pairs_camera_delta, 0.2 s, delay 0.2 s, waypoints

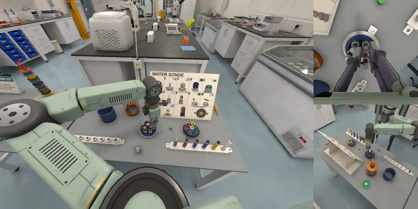R -23 103 598, -1 71 71, 43 64 -63, 17. Base. Camera 581, 0 -71 -71

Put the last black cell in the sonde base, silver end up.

position x=-60 y=-7 z=-21 rotation rx=+0.2 ry=+0.0 rz=+0.0 | base forward=+0 left=-1 turn_left=+0.0
